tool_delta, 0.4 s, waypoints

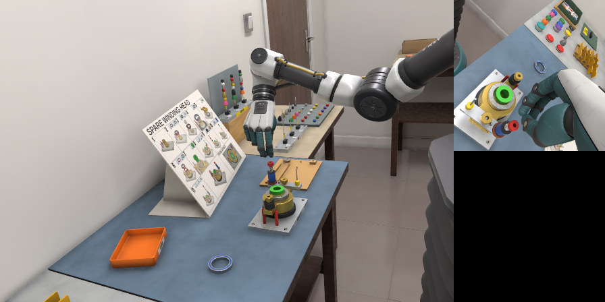R 60 407 977, 0 100 0, -32 0 -95, 0, tips 14 44 121, 23 53 123, 6 54 123, -10 43 55, -22 42 51. Base. Camera 567, -5 37 93, 99 13 0

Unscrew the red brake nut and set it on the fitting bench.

R497537508499500515506t501492503i500505502m500503502r500496509l501496507 B500500500
